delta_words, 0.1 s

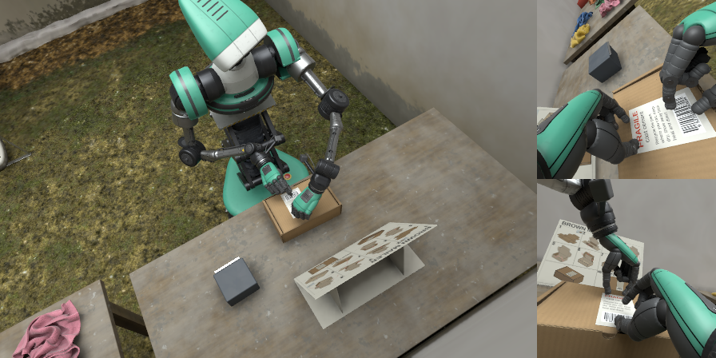R -70 1169 675, 57 67 -47, 8 -62 -78, 10, tips 15 29 124, 15 65 125, 6 44 74, -10 40 66, -21 39 60. L -23 1175 589, 1 100 -1, 80 0 61, 17, tips 15 -25 124, 15 -70 125, 6 -44 74, -10 -40 66, -21 -39 60. Base. Camera 2049, -11 84 53, 99 13 0

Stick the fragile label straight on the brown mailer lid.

R left 6 up 33 near 2 tipaway 0 open 27t499479500i500513500m500500500r500500500l500500500 L right 13 up 35 away 7 tipnear 1 ccw 3 tipleft 1 open 16t502511500i500492500m500500500r500500500l500500500 B500500500
